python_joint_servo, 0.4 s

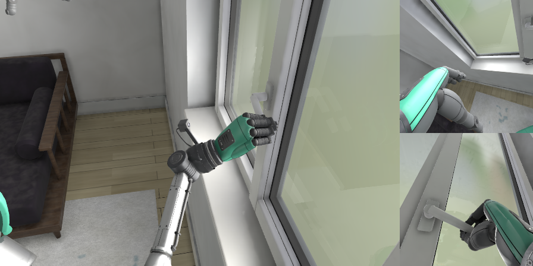R joints 22 51 -21 103 120 68 -69, 570 -466 1296, 82 -56 -11, -11 -33 94, 0, tips 13 37 123, 18 44 123, 6 47 65, -10 40 61, -21 39 56. L joints 149 12 -89 75 -71 100 -115, 360 -37 1534, 0 0 -100, -100 0 0, 96, tips 15 12 123, 21 -106 124, 4 -106 125, -13 -107 122, -28 -104 102. Torso joints 401. Camera 10 -645 1704, 66 44 -61, 56 -83 1
right.servo_j([0.383, 0.896, -0.372, 1.792, 2.086, 1.193, -1.212])
right.gripper.move(0.000)
right.move_thumb(0.013, 0.037, 0.123)
right.move_index(0.018, 0.044, 0.123)
right.move_middle(0.006, 0.047, 0.065)
right.move_ring(-0.010, 0.040, 0.061)
right.move_little(-0.021, 0.039, 0.056)
left.servo_j([2.594, 0.216, -1.562, 1.316, -1.243, 1.743, -2.009])
left.gripper.move(0.096)
left.move_thumb(0.015, 0.012, 0.123)
left.move_index(0.021, -0.106, 0.124)
left.move_middle(0.004, -0.106, 0.125)
left.move_ring(-0.013, -0.107, 0.122)
left.move_little(-0.028, -0.104, 0.102)
torso.move(0.401)

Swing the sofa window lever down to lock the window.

right.servo_j([0.422, 0.796, -0.387, 1.693, 2.010, 1.225, -1.062])
right.move_thumb(0.022, 0.076, 0.101)
right.move_index(0.024, 0.014, 0.103)
right.move_middle(0.006, 0.045, 0.063)
right.move_ring(-0.010, 0.041, 0.057)
right.move_little(-0.021, 0.041, 0.053)
left.servo_j([2.594, 0.216, -1.561, 1.317, -1.243, 1.743, -2.008])
